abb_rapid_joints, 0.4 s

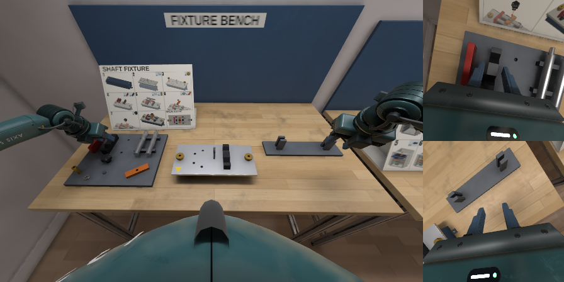R joints 70 83 -68 122 -112 82 63, 431 -398 152, 37 -17 -91, -40 -92 1, 38. L joints 72 69 -86 85 -104 51 20, 556 449 47, 46 -1 -89, -1 -100 0, 38. Torso joints 426. Base. Head 0 46. Camera 110 0 492, 70 0 -72, 0 -100 0
T_ROB_R: MoveAbsJ [70.3,82.7,-68.1,121.8,-112.5,82.4,62.8], vmax, fine, tool0;
T_ROB_R: g_MoveTo 38.3;
T_ROB_L: MoveAbsJ [72.5,69.1,-85.8,84.7,-104.1,50.9,19.6], vmax, fine, tool0;
T_ROB_L: g_MoveTo 38.3;
Set_torso [426.4];
Set_base [0.0,0.0,0.0];
Set_head [0.0,45.7];

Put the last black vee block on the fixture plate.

T_ROB_L: MoveAbsJ [70.5,67.5,-86.4,82.6,-104.7,48.9,18.9], vmax, fine, tool0;
Set_head [0.1,45.7];
